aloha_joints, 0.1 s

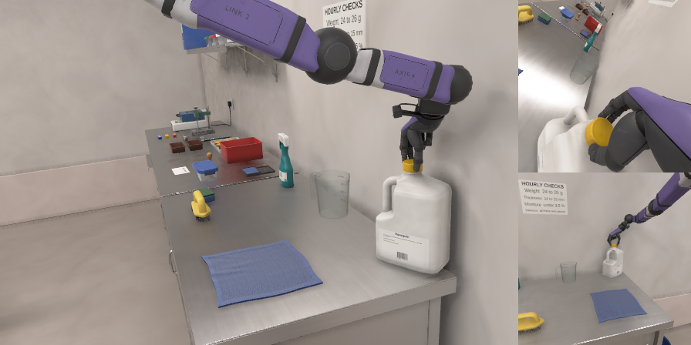R joints 8 55 27 -71 -51 -13, 617 103 273, 0 0 -100, 30 95 0, 40, tips 15 17 122, 24 72 123, 6 73 123, -8 29 64, -17 31 56. Torso joints 594. Base. Camera -23 -741 579, 26 92 -29, 95 -30 -8
[0.140, 0.961, 0.465, -1.233, -0.891, -0.223, 0.43, 0.015, 0.017, 0.122, 0.024, 0.072, 0.123, 0.006, 0.073, 0.123, -0.008, 0.029, 0.064, -0.017, 0.031, 0.056, 0.594, 0.000, 0.000, 0.000]

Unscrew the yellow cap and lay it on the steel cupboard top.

[0.139, 0.965, 0.472, -1.244, -0.894, -0.205, 0.27, 0.017, 0.040, 0.116, 0.023, 0.060, 0.121, 0.006, 0.061, 0.119, -0.008, 0.029, 0.063, -0.016, 0.031, 0.058, 0.594, 0.000, 0.000, 0.000]
